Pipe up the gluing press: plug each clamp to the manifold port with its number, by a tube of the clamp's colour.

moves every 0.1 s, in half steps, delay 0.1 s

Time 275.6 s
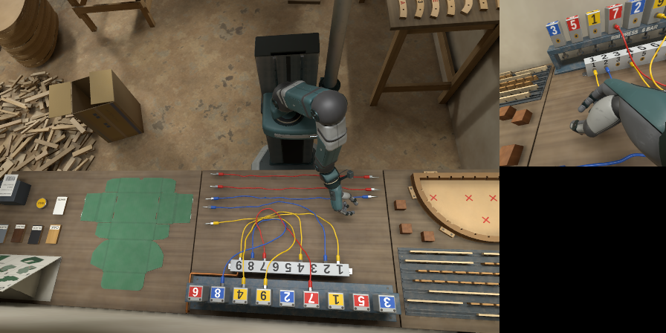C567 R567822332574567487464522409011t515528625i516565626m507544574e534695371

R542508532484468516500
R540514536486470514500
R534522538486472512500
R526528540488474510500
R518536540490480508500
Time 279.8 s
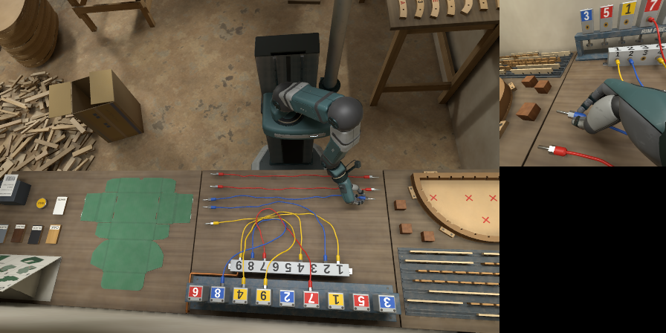C567 R575829342574568496475522406001t516536624i516560625m507544566e543701371

R462482472518532488500m500500497
R462486468518532488500
R462488470518532488500
R462488470518532488500m500501499
R460490472516532488500
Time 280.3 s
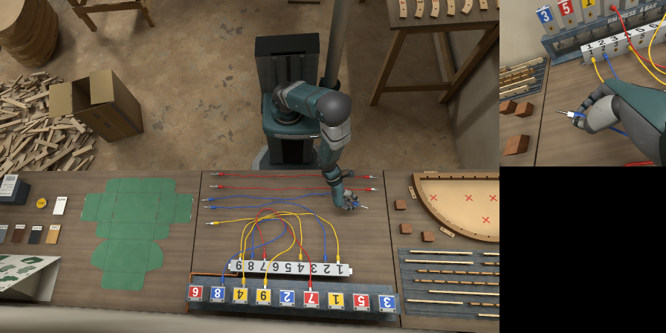C567 R566825334578561485454541421001t516536624i516560625m507544563e534696372

R458490470516534486500
R456490474516534486500
R454490474514534488500
R452494474514534488500
R452496468514534488500
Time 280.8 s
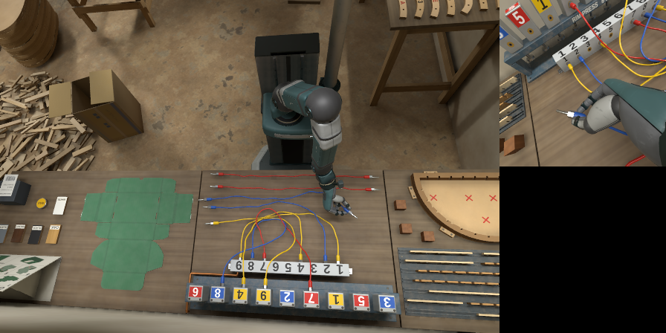C567 R555822327578554470439557444002t516536624i516560625m507545563e527692372

R450498466514534488500
R448500464512534488500t501510497
R444504462512536488500t501512496i501489496
R442506458512536488500t501510497i501491497
R436510456510536490500t501512496i501489496
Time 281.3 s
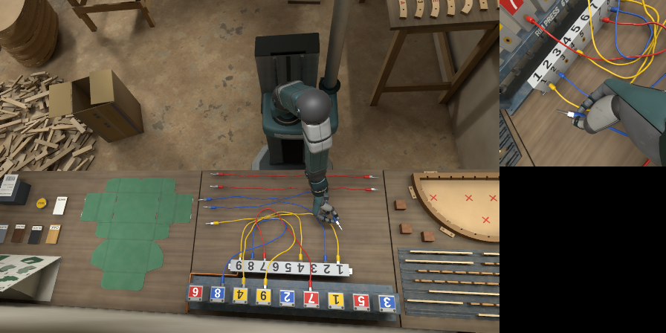C567 R542822317572550452433568472001t516536624i516560625m507545563e520692370

R432514454508536490500t502514495i502487495
R430520452508536490500t502516494i502485494
R432524448508534490500t502518493i503483494
R440532446506530492500t502520492i503481493
R450538448506524494500
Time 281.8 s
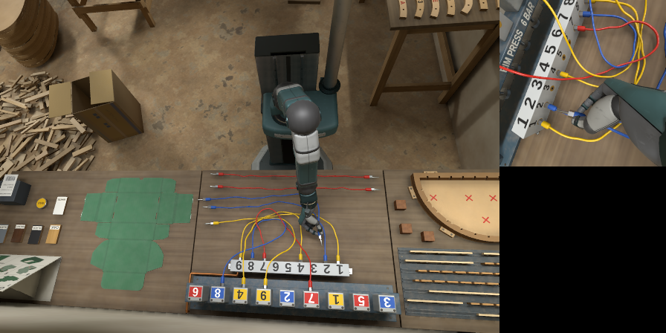C567 R526828304559548436435576497001t517537624i516559625m507545563e513697363

R466540454504516496500
R480538464
R490532474
R496522484t501513496i503486495
R498512492500502500500t499508498i501491497m500500499
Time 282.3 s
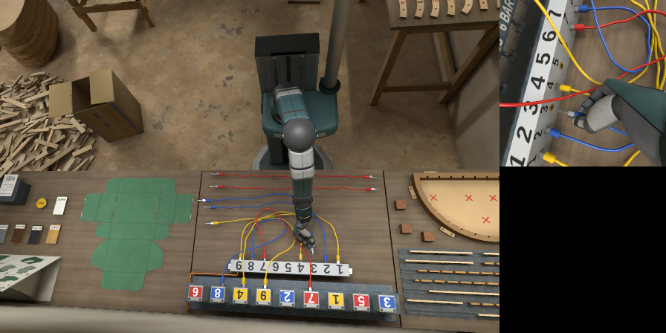C567 R522837295555549432436577503001t517537624i516560625m507545563e511705355

hold
Ri501491497
hold
hold
R500502496t501512496i502488496m500500501
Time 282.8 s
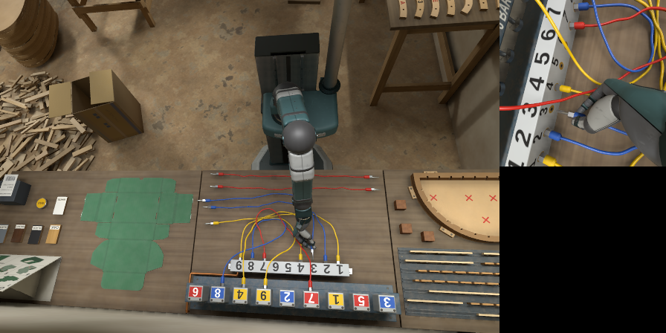C567 R521837294555549432436577503002t516535624i516560625m507545562e511706355

R502504492t501513496
R502504492i502487496
R502502492
R500500490
R500500488
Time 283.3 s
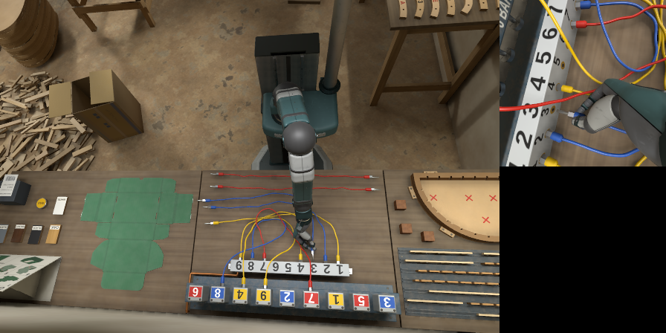C567 R521838293555549432436577504001t516536624i516559625m507545563e511707354

R500502488
R500502490t501515495i503485495
R502498492t501517494i503483494
R504494492t502520492i504480492
R502492488t502523491i504477490
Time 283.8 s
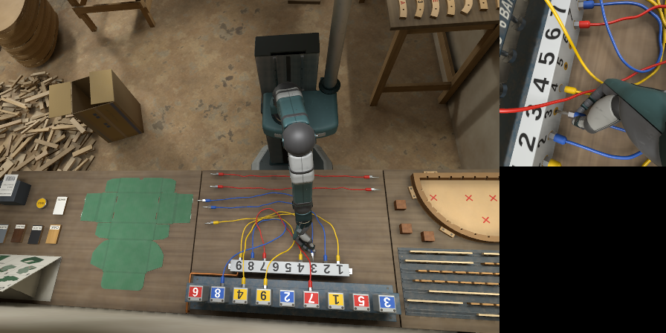C567 R521838291555549432436577504001t516536624i517559626m507545563e511707354

R500494486498500500500t503525489i504475488
R500496486t503527488i504472487
R502498488
R502498486
R502498484
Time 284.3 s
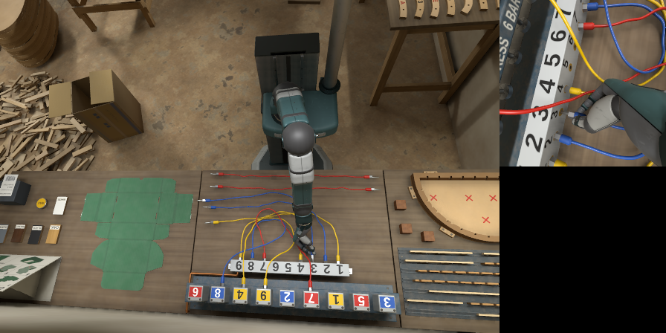C567 R521837288554549432436577504000t516537624i516559625m507545563e510707354

R502498482
R504500480
R504500478
R504498478
hold
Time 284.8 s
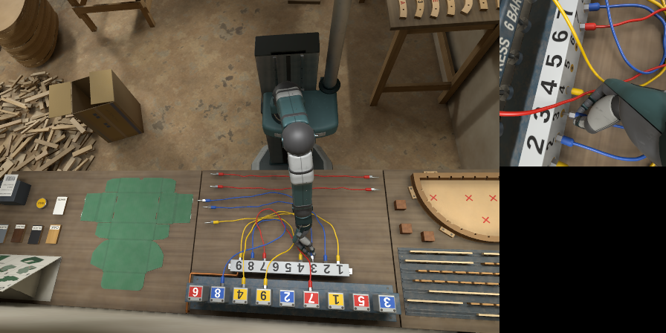C567 R521837287554549432436577505000t513537624i516559625m507545563e510707354

hold
R504500484
R504500488
hold
hold
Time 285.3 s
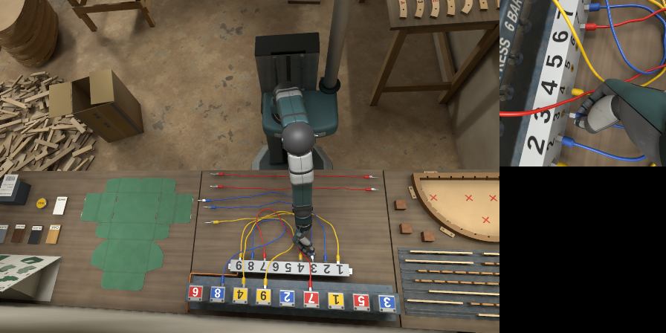C567 R521837287554549432436577504000t513537624i516559625m507545563e510707354

R504500488
hold
R506496486
R506494484
R502494484
R500496484
R500500484
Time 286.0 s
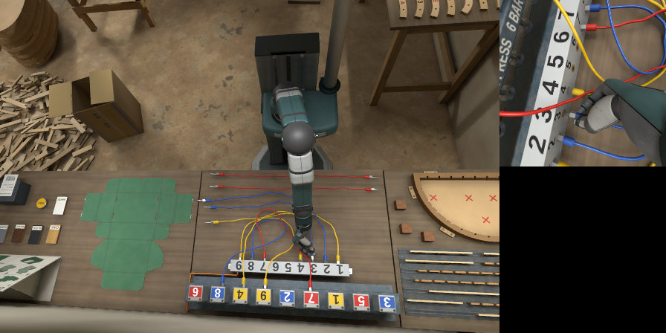C567 R521836287554549432436577505000t513537624i516559625m507545563e510707354

R502502484
R506500482
hold
R506498486
R504496488
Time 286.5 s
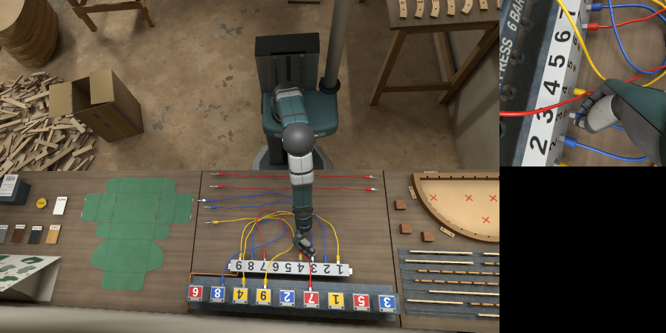C567 R521836286554549432436577504000t513537624i516559625m507545563e510707354

R504498492
R502500496
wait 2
R502500498t504528488
R500500500500500500500t504520492i504480491m500500502
Rt502505498i501494497m500499503
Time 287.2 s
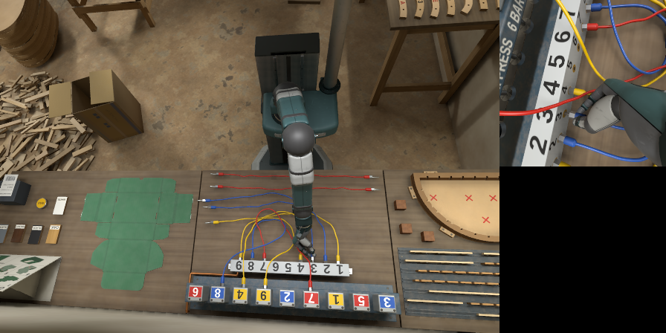C567 R521837286554549432436577504000t514536624i516559625m507545563e510707354

R500500502t501494500i499504500m499499509
R504502514496500498500t501493500i498506500
R506504528t501494500i499506500
R508508536496502498500i499507500m500499503
R508508534496502496500t500499500i498507501m500500502
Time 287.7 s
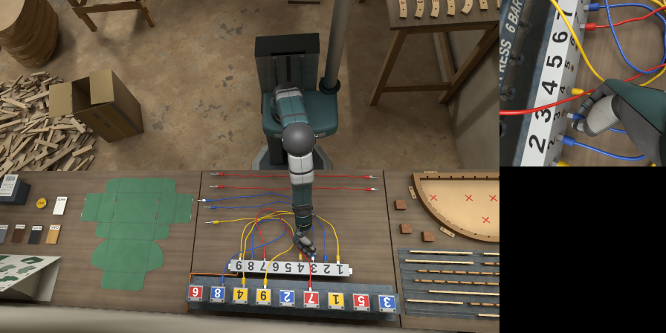C567 R521837289554547431437577503008t515529624i516561625m506544572e510707354

R506504520i499506501m500500502
Rt500501500
hold
hold
Ri499501500
Ri499500500
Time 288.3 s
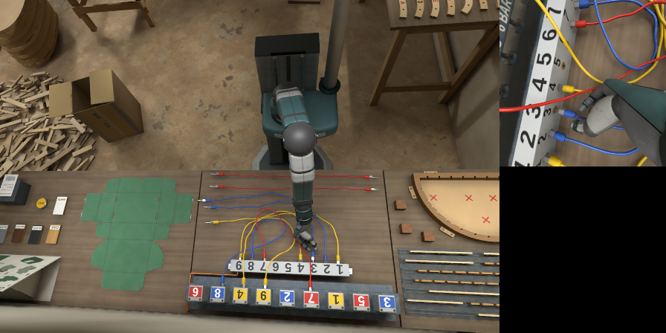C567 R522837293554545429438578502010t515529624i515566626m506544574e511707354

hold
Ri500499500
Rt500504500i500495500
R500502500i501494500
Rt500504500i501494500
R502502500t500504500i501494500
Ri501494500
Rt500504500i501494500
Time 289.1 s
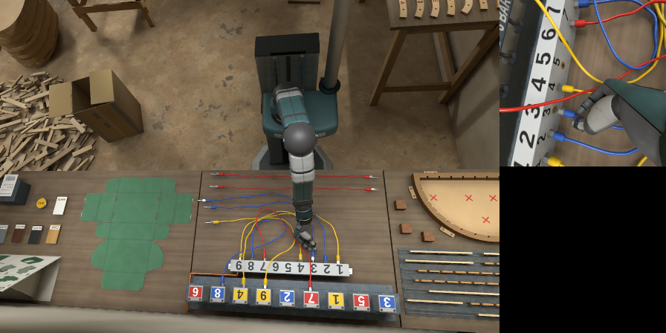C567 R522838293554545429438578503001t515535624i516558626m506544574e511707354

R500500500t500504500i501494499
Rt500504500i501494499
R500500496t500505500i501494499
R500498488t500505500
R502498480t500502499i500496499
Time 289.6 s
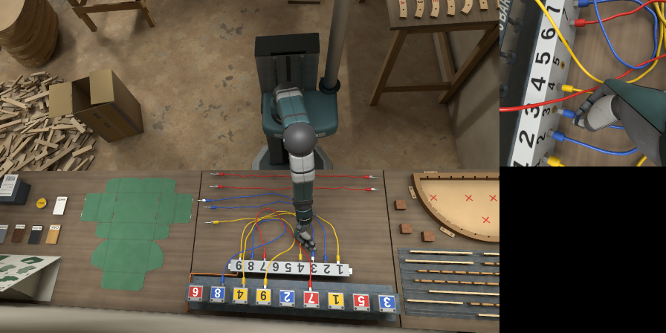C567 R522838293554546429438578503000t515537625i517554626m506544574e511707354

R502496474t502513496i502486495m500500498
R502496468t504522491i504476490m500500497
R500496462t505529487i506470485m500500497
R500496458m500500497
R502494456m500500497
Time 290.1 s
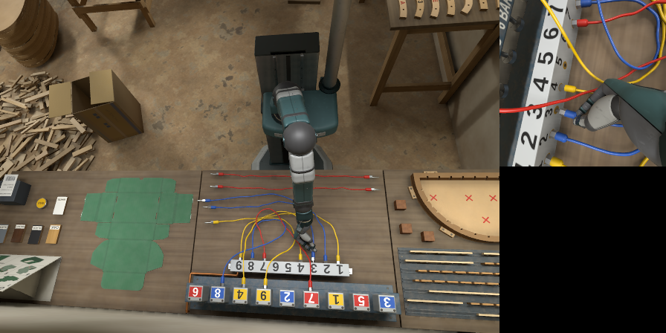C567 R522838291554547430437578504000t513538625i516554626m506544571e511708354

R504492456m500500497
R504498468m500500497
R504498472m500500497
Rm500500497
R504498472m500500497
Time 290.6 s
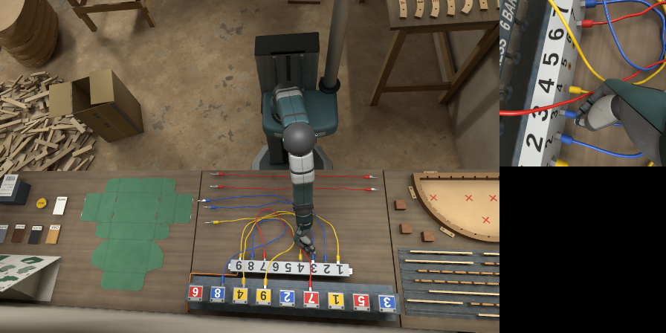C567 R522837288554547430437578504000t513538625i516554626m506544567e511708353

R504498480m500500497
R504500488m500501498
R502502494m500501498
R502502498
R502502498498500500500
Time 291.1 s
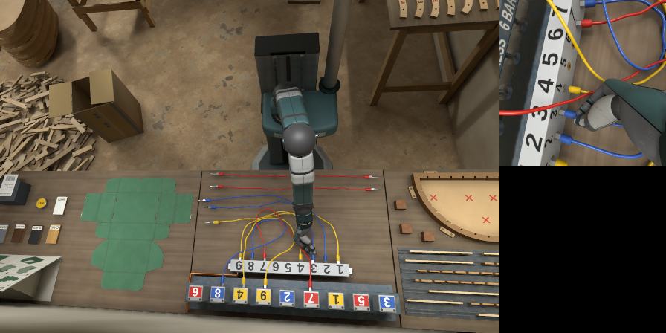C567 R522837289554546429438578503000t513538625i516554626m506545563e511708353

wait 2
R502502496t504525490i505474488m500500501
Rt503512495i502488495m500499505
Rt502496499i500505499m500498508
Rt502490500i499511499m500500506
Rt502488501i499512499m500500505
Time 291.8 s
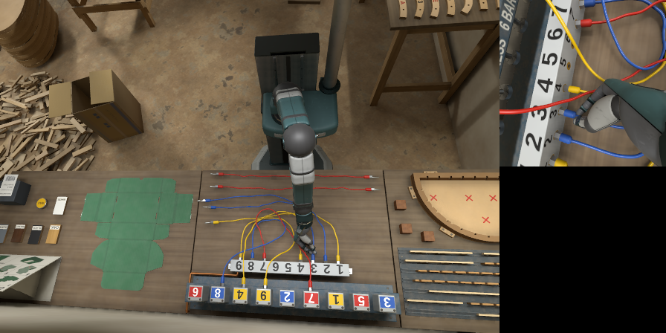C567 R522838289554546429438578503000t515535624i516557625m506543569e511708353

Rt501491500i499512499m500500503
Rt500497500i499509499m500500503
Ri499507500m500500502
Rt500501500m500500502
hold
R490492506500502500500i499502501
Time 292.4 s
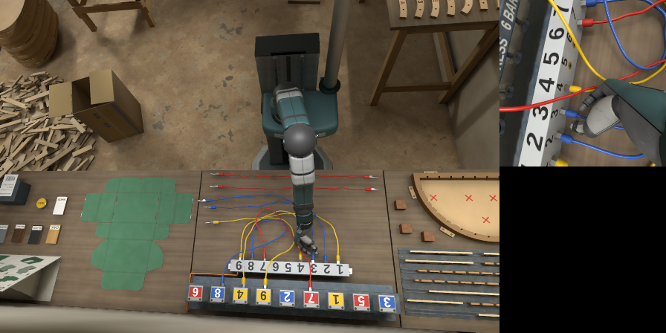C567 R522837288554546429438578502013t515528624i515568624m506544574e511708353

R476476514500506500500
R464456532i499501501
R458436552498500506500i500500501
R454436556496490514500
R450456546494480522500i501496500
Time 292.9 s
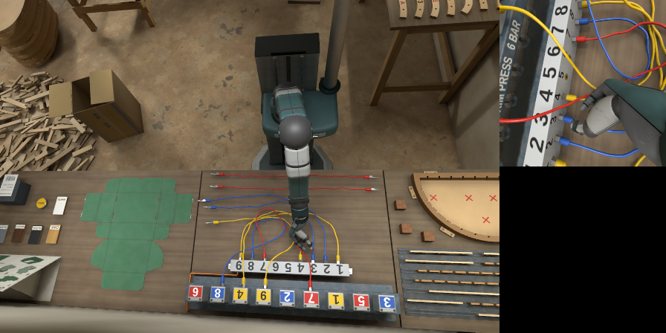C567 R514828296552546428435576503013t515528624i515569626m506543574e506697362

R446476532494476528500
R444486526494474530500
R446488524494474532500
R446488524496474532500
R446488520496476532500
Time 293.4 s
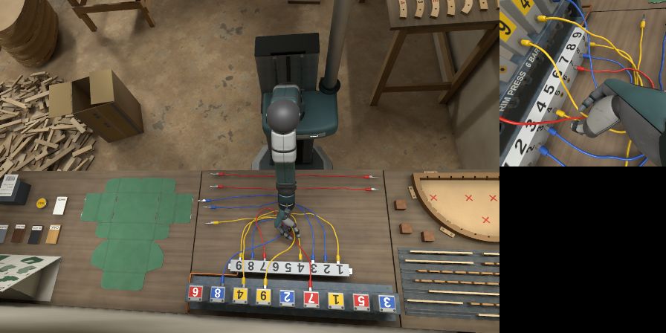C567 R501822304554556437420558483011t515528624i516566626m506543574e498692367

R446490522498476532500
R446490522498476532500
R448488522500476532500
R448488520500476534500
R450490522502478534500
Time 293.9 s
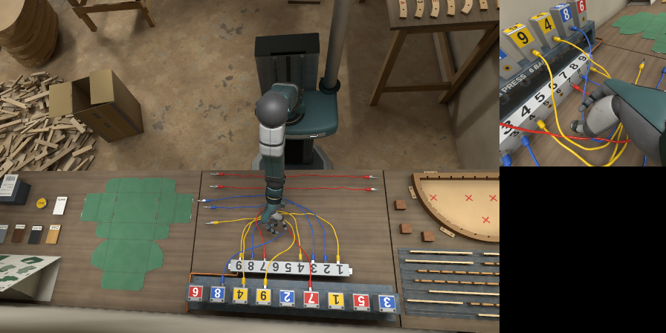C567 R488820310548570448413533464011t515528624i516566626m506543574e491690371

R450490522502478534500
R450488522502478534500
R450488522504478534500
R452490522506478534500
R452490520506478534500
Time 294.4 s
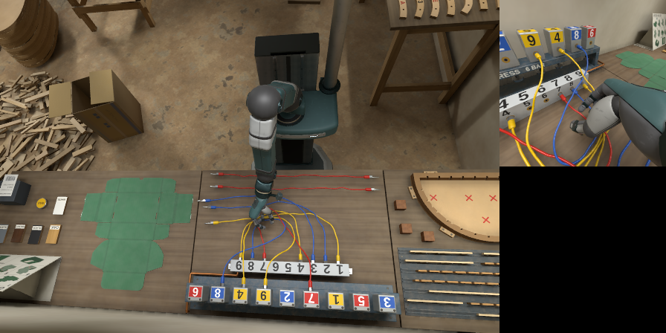C567 R475817316534584458416508447011t515528624i516566626m506543574e486687376

R452490520506480534500
R452490522508480534500
R454490522508480534500
R454490520510480534500
R454490518510480534500
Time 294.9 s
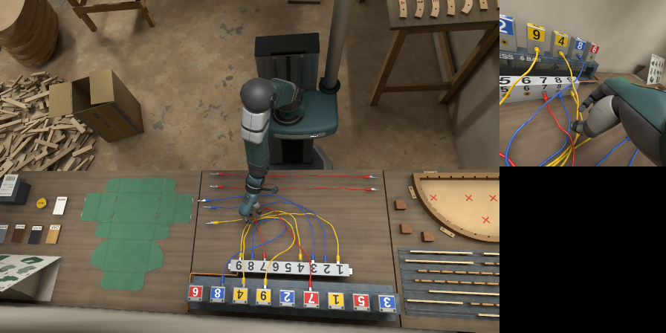C567 R462815321514594468428488432011t515528624i516566626m506543574e482685381

R452490518512480534500
R452492518512480534500
R454492518512480534500
R456492520512482532500
R456492522514482532500
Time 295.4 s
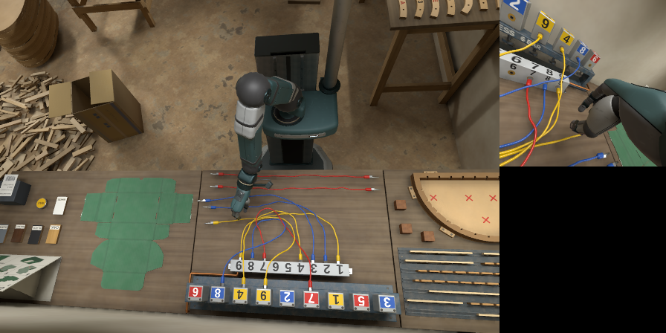C567 R450813326490597479447477419011t515528624i516566626m506543574e479684384

R456492520514482534500
R456492520516482534500
R456494520516482532500
R456494522516482532500
R458494524516482532500
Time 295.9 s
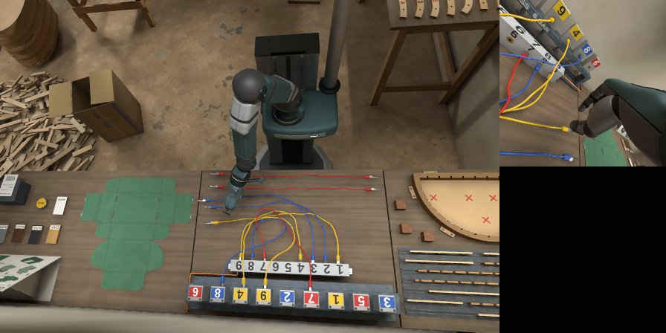C567 R438811332465593487468476408011t515528624i516566626m506543574e476684387

R458494524518484532500
R460494524518484532500
R460494522518484532500
R464496520518486528500
R466496518514488524500
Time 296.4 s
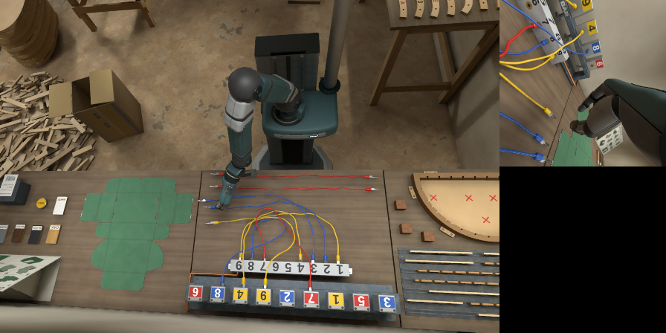C567 R427809337442581494488484402011t515528624i516566626m506543574e473684388

R472496514512490520500
R478498512510492516500
R484498508508494512500
R490500506
R494500504502500504500
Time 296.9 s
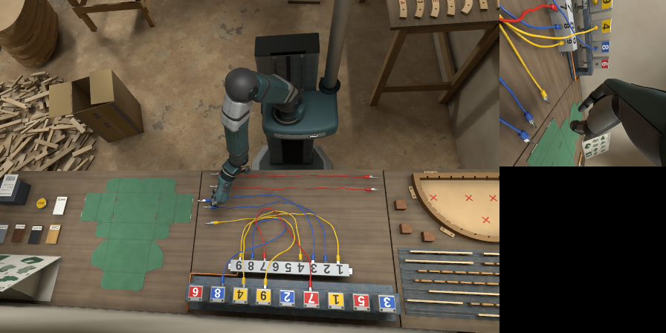C567 R421808340430572497497493400011t515528624i516566626m506543574e471685389

R498500502
R500500500500500500500
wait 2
B499500500
B490500500
B475500500
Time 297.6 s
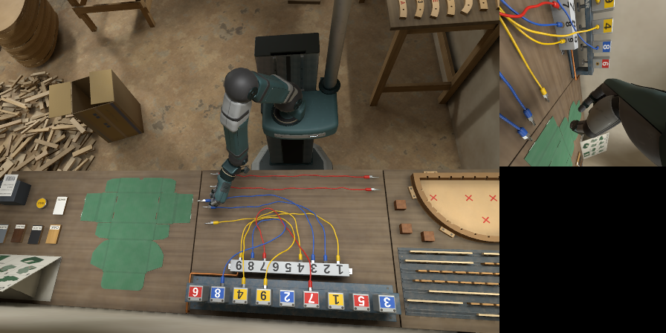C567 R420808341430571497497493400011t515528624i516566626m506543574e471685390

B460500499
B451500498
B451500498
B460500498
B476500498
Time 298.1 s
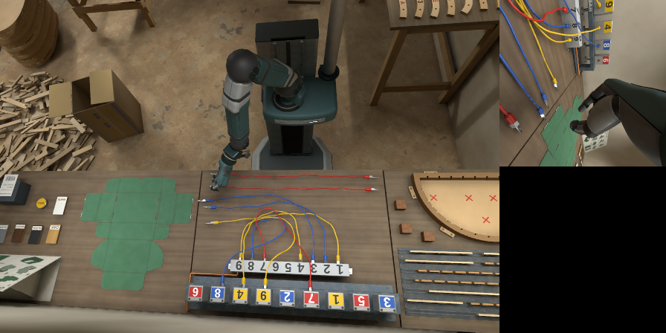C567 R421808362430571497497493400011t515528624i516566626m506543574e472685412

hold
hold
hold
hold
hold
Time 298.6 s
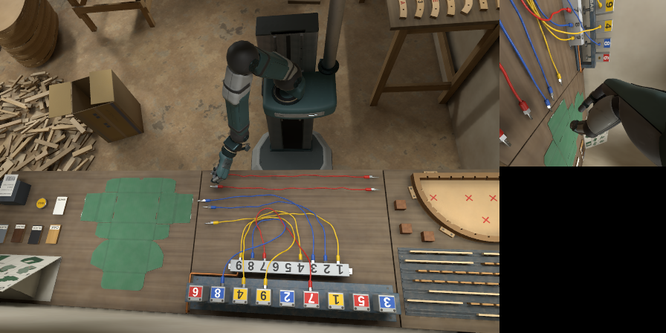C567 R421808366430571497497493400011t515528624i516566626m506543574e472685414

hold
hold
hold
hold
R500520500
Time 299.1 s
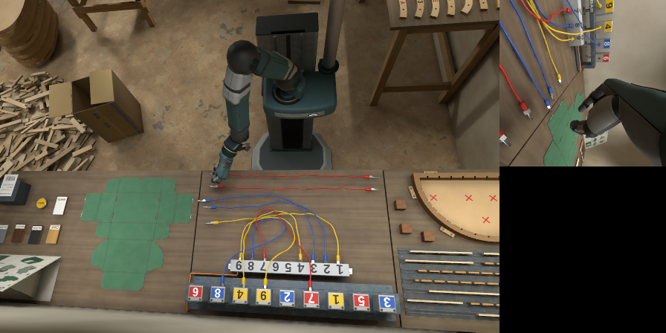C567 R421808366430571497497493400011t515528624i516566626m506543574e472685414

R500542500
R500564500
R500572498
R502572500
R502566500
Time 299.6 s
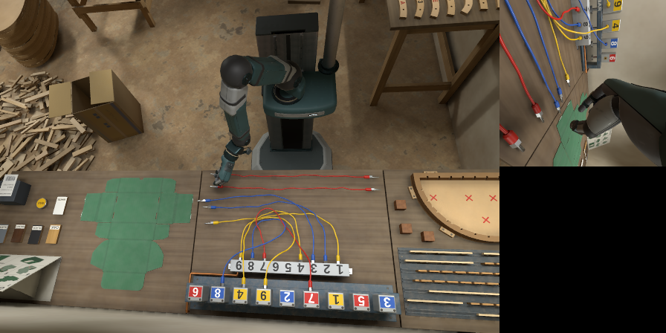C567 R421821366430571497497493400011t515528624i516566626m506543574e462697403

R502556500
R500546500
R500534500
R502524500
R502512498
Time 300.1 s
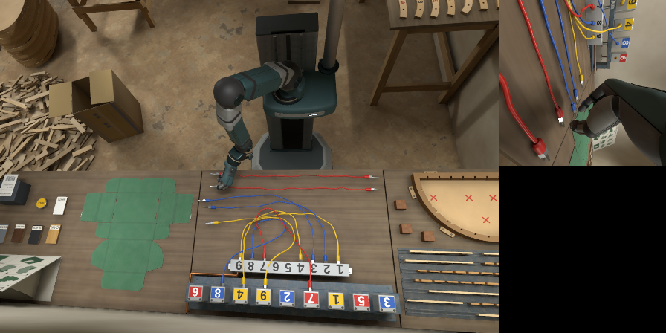C567 R421834366430571497497493400011t515528624i516566626m506543574e457708397

hold
R500500500
hold
hold
R500516500502502496500
R500530500502502494500
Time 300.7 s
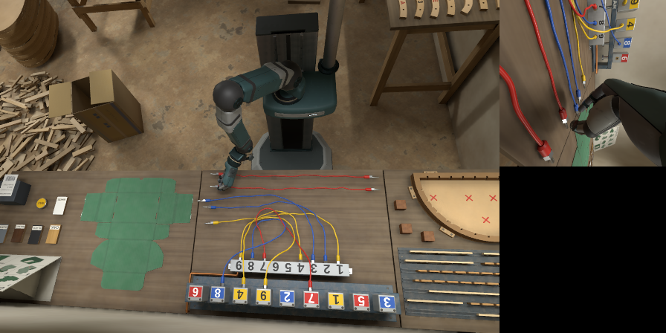C567 R421836366431572497497493400011t515528624i516566626m506543574e456709397

R498538500500502494500
R498534500
R500528500
R500522500500500500500
hold
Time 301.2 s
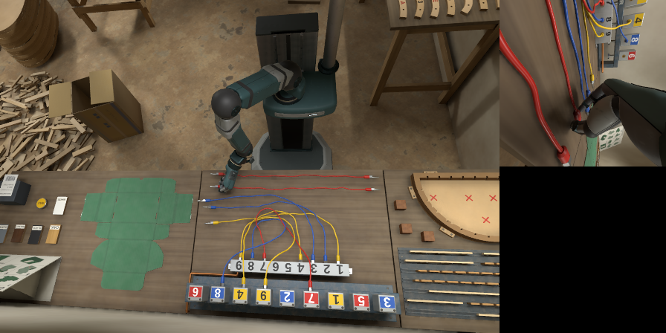C567 R421843366432573498495493400010t512529624i515566626m506543574e453716394

Rt503499501
R500508498t504499501
Rt505498501i500499499
R500510498t504503501i500493500
R500516498i500494500
R500520498t504504501i501494500
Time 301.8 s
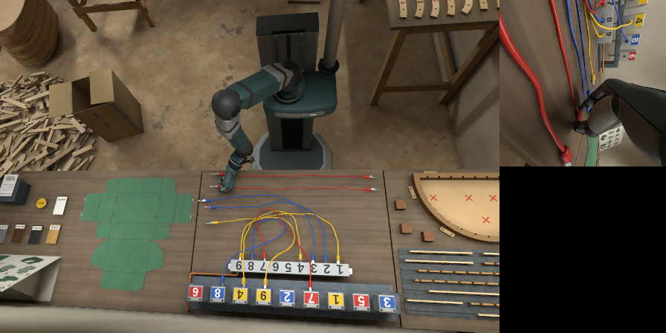C567 R421843366432573498495493400008t511531624i515564626m506544574e453716393

R500522498t504505500i501492499
Rt504506500i501491499
Rt504507500
Rt504507500i501490499
Rt504503499i501493498
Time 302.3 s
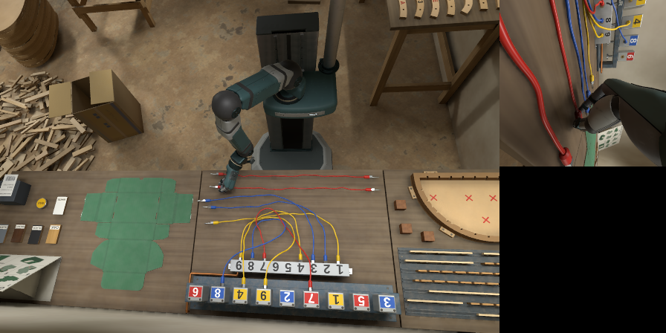C567 R421843366431572497495491400003t511534625i515561627m506544574e453717393

R500520502t505510497i503487496m500500499
R502506498508496498500t506518494i504480492m500500497
R506486494512492500500t506523491i505474489
R516458488518486502500t505521492m500500497
R524434480520480506500t504519493i503479492m500500497
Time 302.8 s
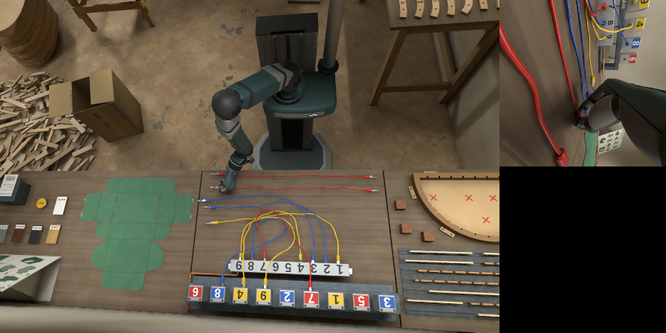C567 R423840364431572498501498400000t513536624i516559626m506544571e456712394

R530434472522474510500t503512496i502485495m500500497
R534448466522470510500t503511497i502488496m500500497
R536464464522470510500m500500497
R540476464520468510500m500500497
R542484462520468512500m500500497
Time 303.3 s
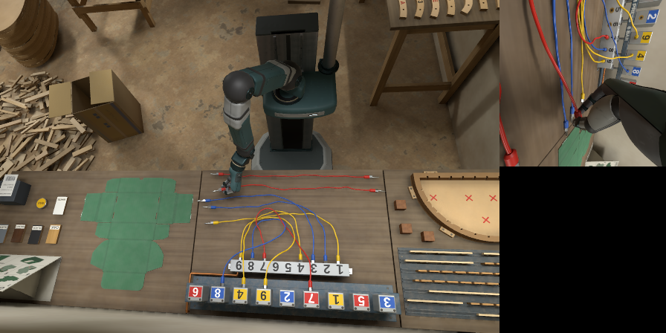C567 R431828356425566493525518405001t513535625i516559626m506544567e469698398

R542486462520468512500
R542488462520468512500m500500497
R542488462518468512500
R544490462518468512500
R544490460518468512500
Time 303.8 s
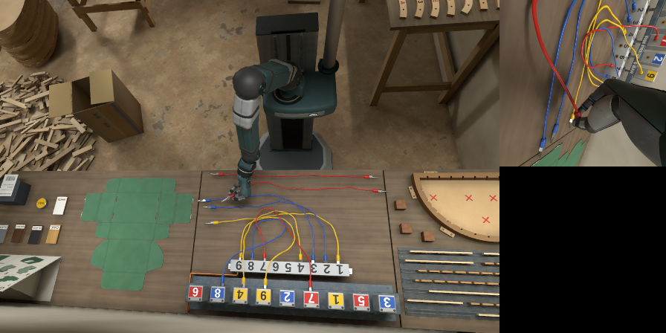C567 R441824346422560481548537420001t513535625i516559626m507544563e477694397

R546490460516466512500t503514496i502487496m500501499
R546492458516466512500
R548494456516466512500t503516495i502485495
R550494456516466510500t503517494i503482494
R554496452514466512500t504519493i504480493
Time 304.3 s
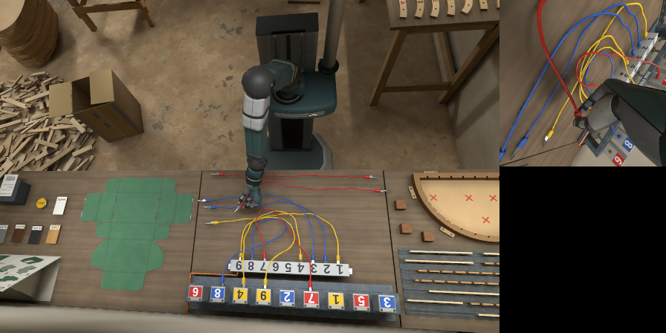C567 R453822335424555466563553444001t512536625i516559626m507545562e485693395

R556500450512466512500t505521492i504479492
R560504446512464512500t505522491i503477490
R562506442512464510500
R568512438512464510500t507521492i500477490
R574516432510464510500
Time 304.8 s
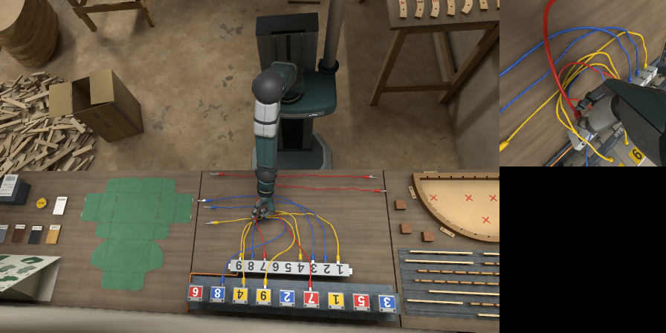C567 R468823320432552449571565472000t508540623i521557626m507545562e492695390

R578520428510464510500t512519493
R576522428508466510500
R564528434506472508500
R548536440504480506500i504478491
R528540450502488502500
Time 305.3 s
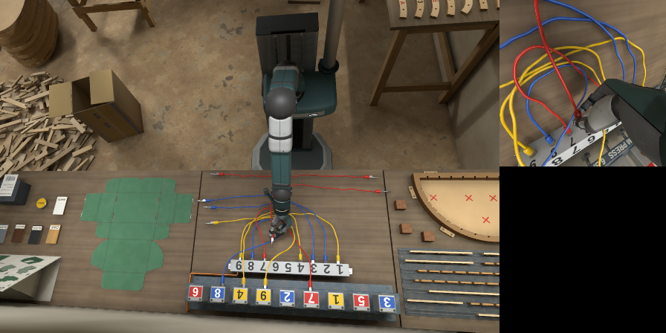C567 R484830303443551436569572495001t513536624i516558626m507545562e499705380

R516540462
R506532474500498500500
R502522484t505516494i499484493
R500510492t505511497i498489496
R502504498t505512496
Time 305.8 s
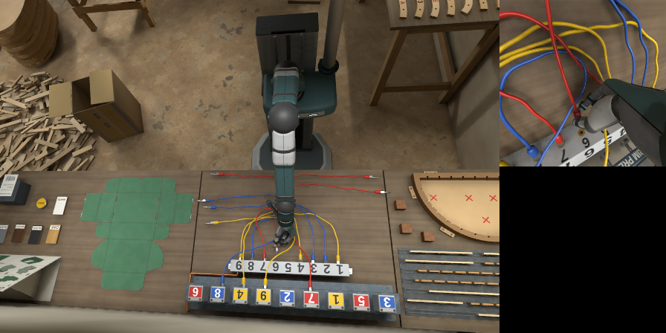C567 R486837296444551435569572497001t514536624i517559626m507545562e500713375

hold
hold
hold
hold
R500500496t502515495i502485495
